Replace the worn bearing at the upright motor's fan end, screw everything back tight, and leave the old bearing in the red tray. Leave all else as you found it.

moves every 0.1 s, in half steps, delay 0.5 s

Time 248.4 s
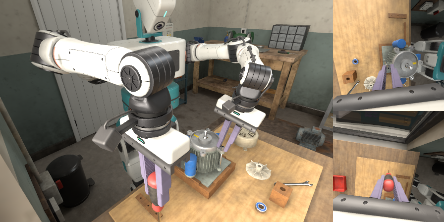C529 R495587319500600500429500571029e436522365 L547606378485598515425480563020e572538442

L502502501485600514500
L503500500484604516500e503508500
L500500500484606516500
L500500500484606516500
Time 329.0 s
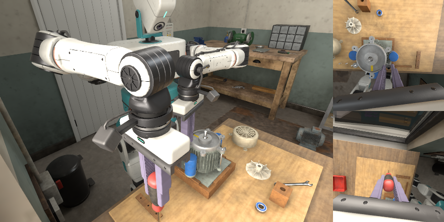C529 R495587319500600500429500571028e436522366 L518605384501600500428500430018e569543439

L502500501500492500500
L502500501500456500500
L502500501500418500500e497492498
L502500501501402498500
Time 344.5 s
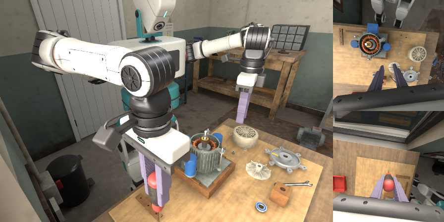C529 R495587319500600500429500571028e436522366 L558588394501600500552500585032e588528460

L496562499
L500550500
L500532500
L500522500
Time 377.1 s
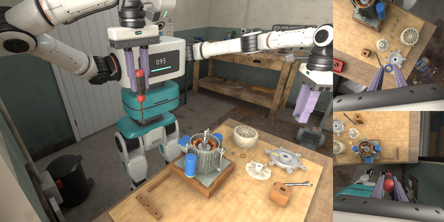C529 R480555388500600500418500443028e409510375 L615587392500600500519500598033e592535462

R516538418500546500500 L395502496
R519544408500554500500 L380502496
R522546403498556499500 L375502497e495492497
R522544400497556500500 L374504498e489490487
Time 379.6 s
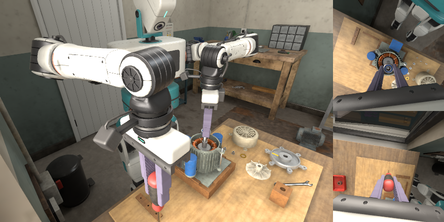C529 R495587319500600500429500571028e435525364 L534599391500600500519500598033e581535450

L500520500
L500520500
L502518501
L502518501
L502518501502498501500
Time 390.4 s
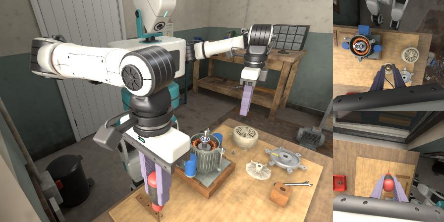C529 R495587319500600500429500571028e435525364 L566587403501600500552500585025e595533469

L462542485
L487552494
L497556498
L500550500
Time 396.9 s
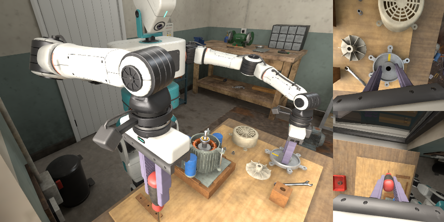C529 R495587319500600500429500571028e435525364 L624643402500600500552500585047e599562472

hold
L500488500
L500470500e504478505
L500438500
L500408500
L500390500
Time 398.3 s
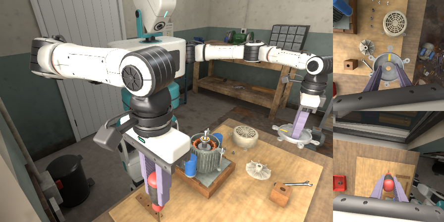C529 R495587319500600500429500570028e435525364 L624604402500600500552500585047e600543473

L387484486e497490500
L381496484e495494494
L380498483e488490482
L377500484
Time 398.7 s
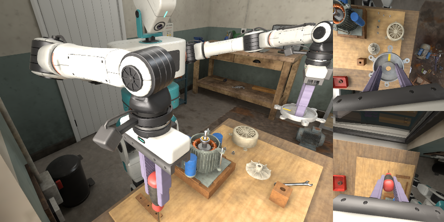C529 R495587319500600500429500570028e435525364 L615583401500600500552500585047e597533472

L380500483
L380500483
L380500483
L378500485e462488453
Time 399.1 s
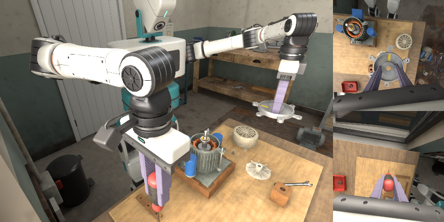C529 R495587319500600500429500571028e435525364 L589581398501600500552500585047e595531471

L381500484e456484454
L391510484e456490454
L408528488e463502459
L441560493e482520473
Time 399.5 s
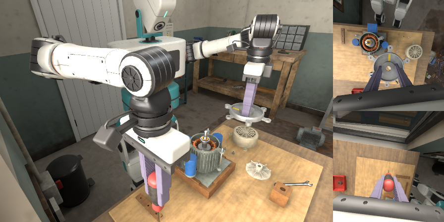C529 R495587319500600500429500571028e435525364 L562581394500600500552500585047e590530462

L473584496
L493582500
L500566500
L500546500
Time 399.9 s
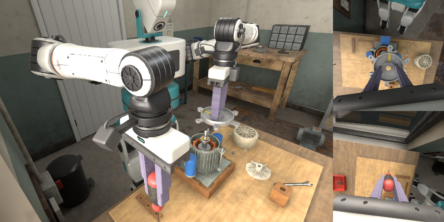C529 R495587319500600500429500571028e435525364 L538584391501600500552500585047e580528452

L502530501
L500520500
L500516500
L500508500
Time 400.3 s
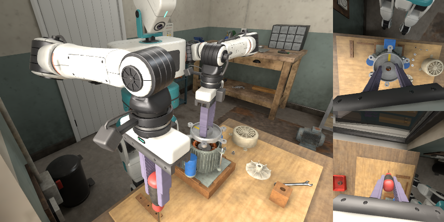C529 R495587319500600500429500570028e435525364 L535601390500600500552500585047e581536450

hold
hold
L502502501500500500515
hold
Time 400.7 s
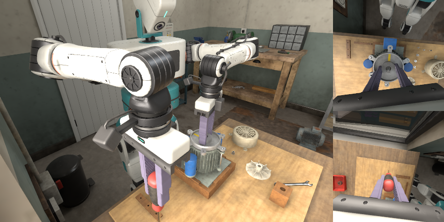C529 R495587319500600500429500571028e435525364 L535607390500600500552500585047e582539449

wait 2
L500502500
hold
L500492500
L500480500
L500464500
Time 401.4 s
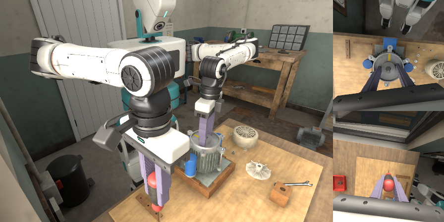C529 R495587319500600500429500570028e435525364 L535608391500600500552500585062e582539449

L500448500
L502444504500498500460e495468507
L506450512500494500460e501466513
L521464532500482500460e521478529
L539484562502466501465e545488554
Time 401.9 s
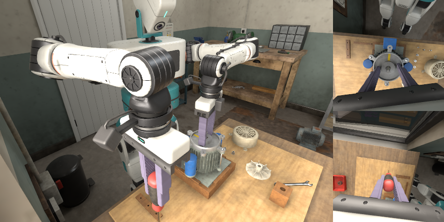C529 R495587319500600500429500571028e435525364 L535605391500600500552500585062e582537450

L553498584502454501500
L562500596500448500500
L564504600502446501500
L564512600503444500500
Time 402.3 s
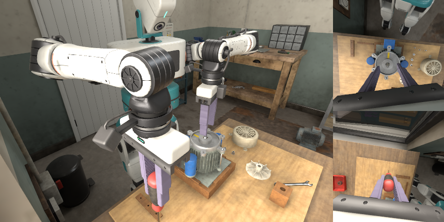C529 R495587319500600500429500571028e435525364 L536593392500600499549500587043e583531454

L555534588503452500500
L541564566503464500500
R500500500 L525592540503478500500e520538541
L511610515502490501500e511542513
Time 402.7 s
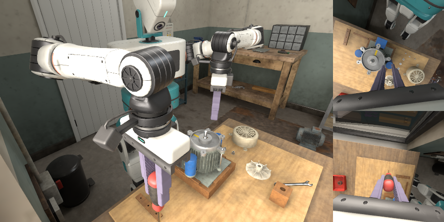C529 R495587319500600500429500570028e435525364 L548592411500600499515501599019e597531473

L502618504
L502618501
L500608500
L500590500
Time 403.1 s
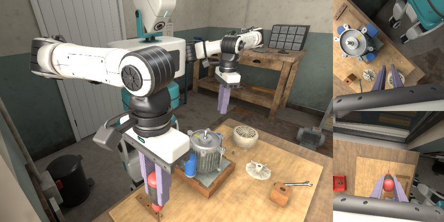C529 R495587319500600500429500570028e435525364 L559603428500600500483500598019e604538489

L500560500
L500526500e500506497
hold
hold
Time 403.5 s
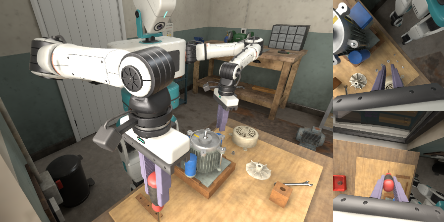C529 R495587319500600500429500571028e435525364 L560629429499600501480499598019e605549488

hold
hold
L498510499
L498522499
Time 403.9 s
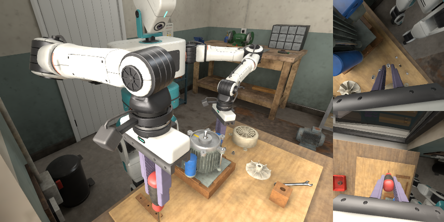C529 R495587319500600500429500570028e435525364 L560640429499600501480499598019e605553487

L500524500
L500518500
L499510502
hold
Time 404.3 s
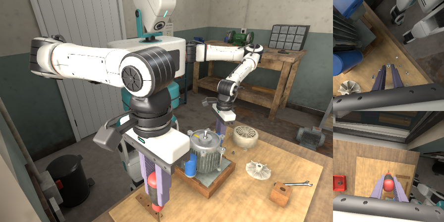C529 R495587319500600500429500571028e435525364 L560640429499600500480500598019e605553486

hold
L500500500500500500491
hold
hold
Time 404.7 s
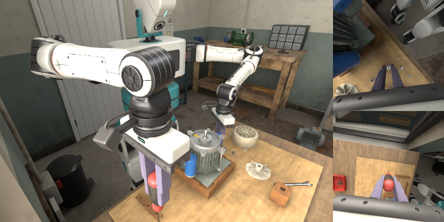C529 R495587319500600500429500571028e435525364 L560644429499600500480499598019e605555486

hold
hold
L500500500500500500497
hold
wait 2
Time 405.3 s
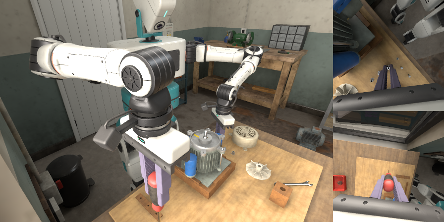C529 R495587319500600500429500571028e435525364 L560644429499600500480499598010e605555486

hold
L500486500
L500468500
L500442500
L500418500
L500398500e497446508
L498386499
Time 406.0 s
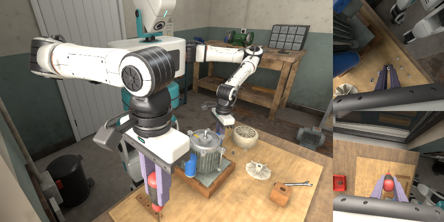C529 R495587319500600500429500571028e435525364 L560644429499600501480499598009e605555486

L493384493501508498500
L484392481501520498500
L462420456500544500500
L443452432502568501500
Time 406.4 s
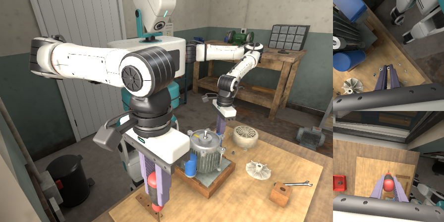C529 R495587319500600500429500571028e435525364 L560629429499600500480500598009e605546488

L432478420500580500500e455486397
L432496423500580500500e452494405
L451506445498558499500
L475514470497532500500
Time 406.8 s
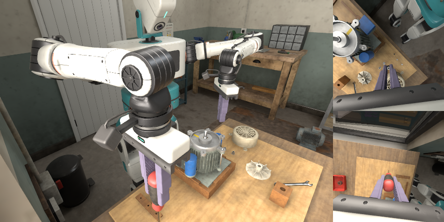C529 R495587319500600500429500570028e435525364 L557605426500600500492500600009e602536483

L491516489
L498514496499502502500
L500514500
L500512500
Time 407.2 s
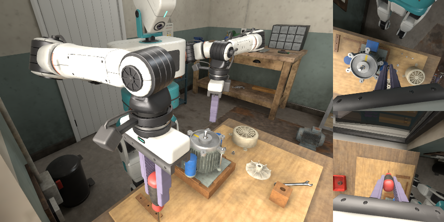C529 R495587319500600500429500570028e435525364 L543600410500600501548499588009e593535464

L500508500
hold
hold
L501502498500546500500
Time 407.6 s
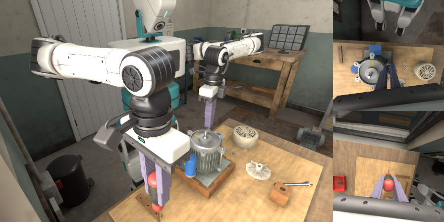C529 R495587319500600500429500570028e435525364 L540603407500600500555500583009e592537462

L501502498500592500500
L501502498498606499500e501510498
L501502498498606499500
L501502498500608500500
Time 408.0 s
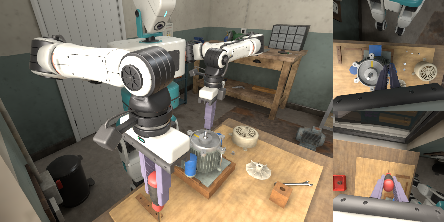C529 R495587319500600500429500571028e435525364 L540605407500600500555500583009e592537462

L501502498500608500500
L501502498500608500500e500510497
L501502498498608499500
L501502498498606499500
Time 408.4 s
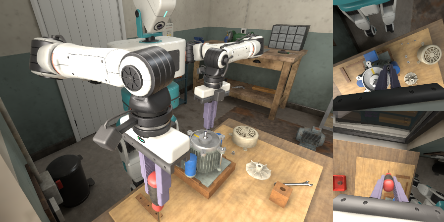C529 R495587319500600500429500570028e435525364 L540605407500600500594500533009e593540462

L501502498500606500500e500508497
L501502498500608500500
L501502498500608500500
L501502498500606500500e502504501
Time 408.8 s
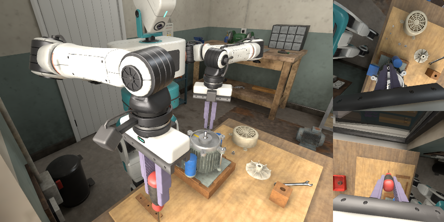C529 R495587319500600500429500571028e435525364 L540605407500600500588500453009e593543461

L501502498499606502500
L501502498497606500500
L501502498498606499500
L501502498500608500500
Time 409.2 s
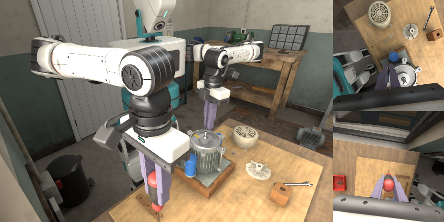C529 R495587319500600500429500570028e435525364 L540605407500600500526500403009e593545461

L500502500500608500500e500502500
L501502498498606499500
L501502498500606500500
L501502498500608500500
